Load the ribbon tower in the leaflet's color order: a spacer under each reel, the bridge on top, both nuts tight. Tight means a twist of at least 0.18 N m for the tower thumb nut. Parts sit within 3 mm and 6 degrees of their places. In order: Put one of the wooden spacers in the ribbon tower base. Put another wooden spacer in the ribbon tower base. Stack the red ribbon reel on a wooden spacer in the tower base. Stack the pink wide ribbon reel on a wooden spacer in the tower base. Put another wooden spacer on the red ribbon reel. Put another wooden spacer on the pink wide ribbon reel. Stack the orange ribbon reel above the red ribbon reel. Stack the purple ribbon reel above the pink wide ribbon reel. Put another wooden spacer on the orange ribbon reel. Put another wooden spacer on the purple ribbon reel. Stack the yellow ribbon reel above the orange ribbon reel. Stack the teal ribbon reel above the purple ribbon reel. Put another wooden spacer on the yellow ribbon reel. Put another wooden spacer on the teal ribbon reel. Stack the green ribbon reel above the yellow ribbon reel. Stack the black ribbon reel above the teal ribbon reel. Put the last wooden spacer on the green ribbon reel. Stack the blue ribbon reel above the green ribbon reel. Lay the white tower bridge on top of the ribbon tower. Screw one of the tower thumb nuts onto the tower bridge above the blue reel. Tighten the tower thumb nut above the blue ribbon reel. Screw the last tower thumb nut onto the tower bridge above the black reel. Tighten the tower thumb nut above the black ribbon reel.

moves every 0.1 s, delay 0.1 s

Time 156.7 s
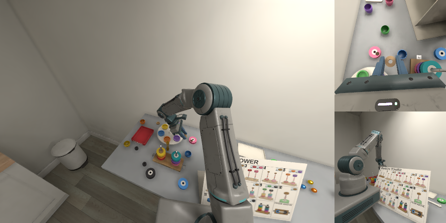C541 R534659376557581485474501403029e539555329

R479482461499520500500e499487487
R480485461500520500500e500488487
R480488461500520500500e499489488
R482493465499517500500
R486500473499513500500
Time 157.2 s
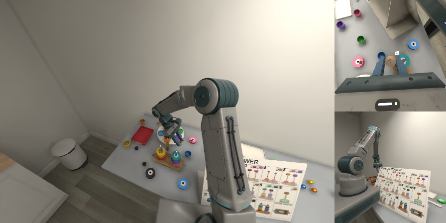C541 R523651356548581467443501418029e538547322

R491506484500509500500
R496508492
R499506497
R500503499
hold
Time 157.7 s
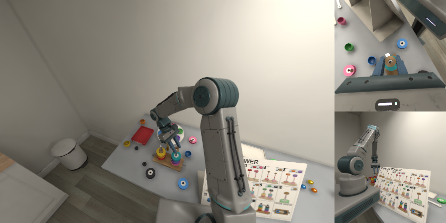C541 R519653348544581461433500426029e537547321

hold
hold
R501502500
R501504500
R501506500
R500505501
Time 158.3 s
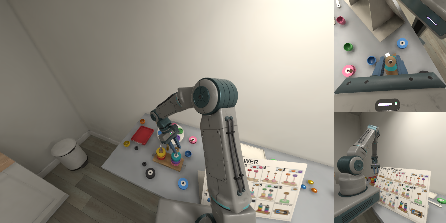C541 R519654348543581461433500426029e537547322

R500505500
R500505500
R500506500
R500506500
R500505500
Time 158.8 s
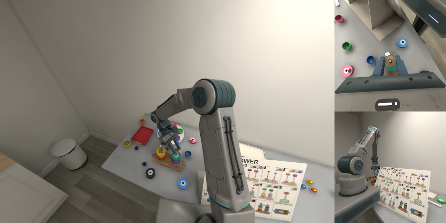C541 R519657348544581461433500426029e537548323

R500505500
R500504500
R500504500
R500504500
R500504499
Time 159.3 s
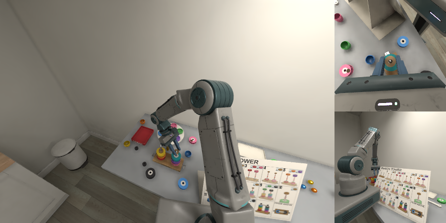C541 R519659348544581461433500426029e536550325

hold
hold
hold
R501505500
R501511500
R500516500
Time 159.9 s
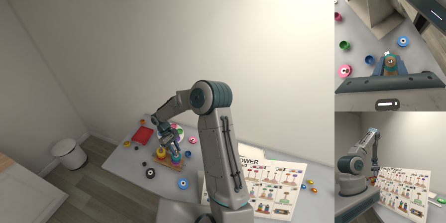C541 R519661348543581461433500426029e536550325

R500516501
R500513500
R500509500
hold
R500502500
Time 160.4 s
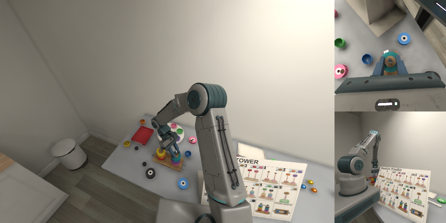C541 R519668348544581461433500426029e535554329

hold
hold
R500500500
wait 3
R500500500500500500540
R500500500500500500540
R500500500500500500536
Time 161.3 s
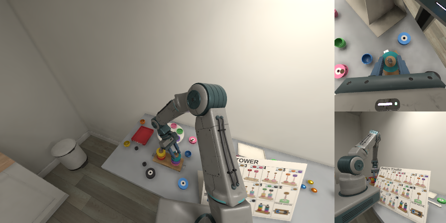C541 R519668348544581461433500426050e535554329

hold
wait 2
R500498500
R501493500
R506488499
R517486497
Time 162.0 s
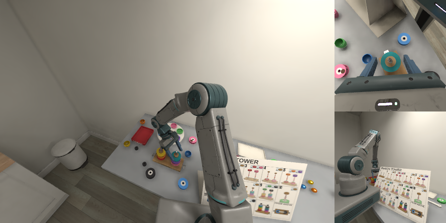C541 R520666348544581461433500426070e535554328

R532487496
R546490496500501501500
R555494496
R559498497501500501500
R559500498501499501500
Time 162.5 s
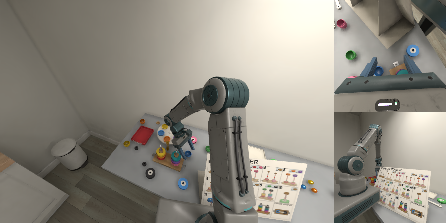C541 R540661346542582461432500426070e544547322

R558502498501500501500
R559504499501500501500
R559505499501500501500
R558505499502499501500
R558506499502500501500
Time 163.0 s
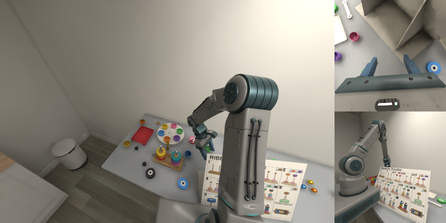C541 R570663346541583462433500426070e557543317

R558507500501500501500e529503496
R558508500501500502500
R559508500
R558508500502499501500
R557509501502499501500
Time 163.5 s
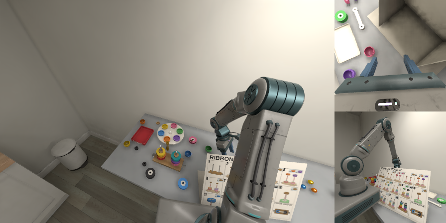C541 R599666346539585464433499426070e571545315

R558509501
R558509500501500501500
R558510501502500501500
R558510501502500501500
R558510501502499501500
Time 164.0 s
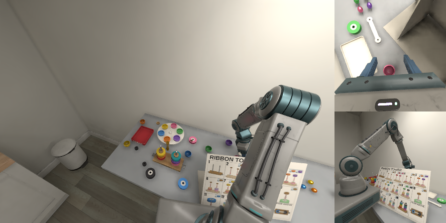C541 R626671346537587466433500426070e585550315

R557511501501499501500
R557511501501500501500
R558512501502500501500e535525495
R558512502502500501500
R556512502502499501500
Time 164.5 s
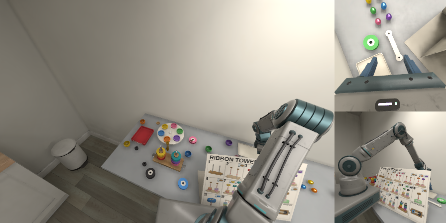C541 R658677346535588469434500425070e600561314

R551512503501499501500
R542510503
R528508502501500500500
R515504502
hold
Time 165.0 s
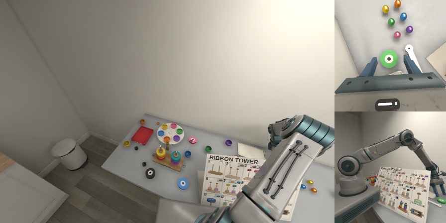C541 R679682347534589470434500425070e613575312

R501500501
hold
hold
R500509500
R500517500
R500522500
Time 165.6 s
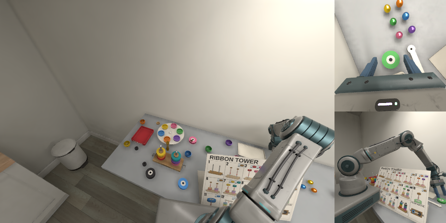C541 R680684347534589470434500425070e614577313

R500519500
R500515500
R500511500
R500506500
hold
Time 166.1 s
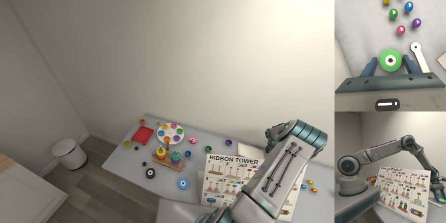C541 R680692347534589470434500425070e615583315

hold
hold
R500500500500500500460
R500500500500500500460
R500500500500500500460
R500500500500500500490
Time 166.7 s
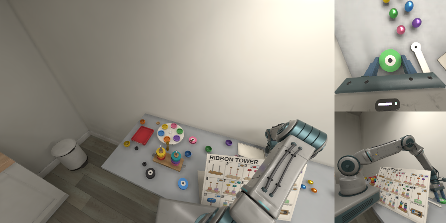C541 R680693347534589470434500425057e616583315

R500499500500500500490
R500499500500500500490
hold
R499495500
R496490500
R484485500
R469483501
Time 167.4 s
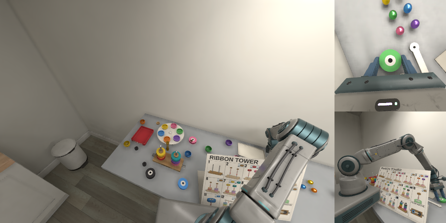C541 R679690347534589470434500425057e615582315

R455482502500501500500
R448482503499503500500
R446482503499503500500e474471502
R446483503499503500500
R445483502500503501500
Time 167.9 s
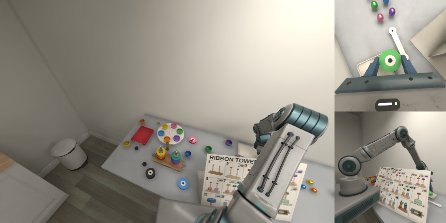C541 R658682348534589469432500426057e604567316

R444484503500504501500
R444484503500504500500
R445485503499504500500
R445484503499504500500
R445485503499504501500
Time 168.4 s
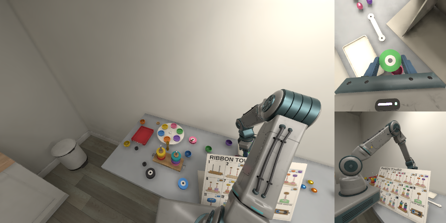C541 R628673350532589467428500431057e589555316

R445485503500503501500
R445485503500503500500
R445485503500504500500
R444486504499504500500e479490498
R444487503499504500500
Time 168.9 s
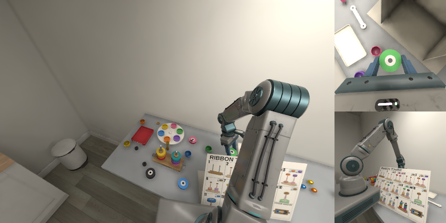C541 R603666352530589466424501435057e575547316

R445487503500504500500
R445487503500504501500
R445487503500504501500
R445487504500504500500
R444488504500504500500
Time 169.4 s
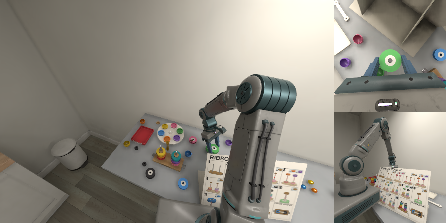C541 R571659353527589464419500441057e564543315

R443488504499503500500
R444489503499503500500
R445489503500504500500
R444490503500504500500
R444491504500504501500
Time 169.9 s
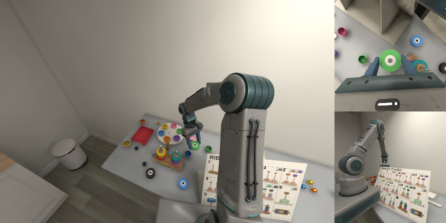C541 R543653355525589462416500446057e553542316

R443492504500504501500
R444493504500504500500
R444494503500503500500e480510511
R443497503500503500500
R445500503500503500500
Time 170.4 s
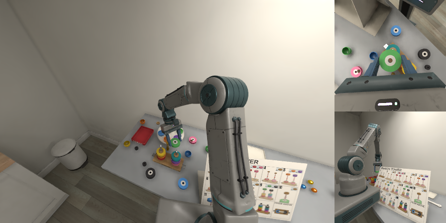C541 R514649357522589460413500451057e542545320

R454505503
R466509502500501501500
R481509501500501501500
R492507500
R498504500
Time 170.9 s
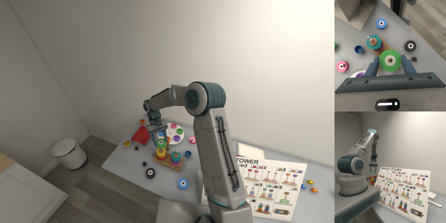C541 R496652358521589459411500454057e532552326

R500502500
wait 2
R500501500
R500503500
R500505500
R500505500
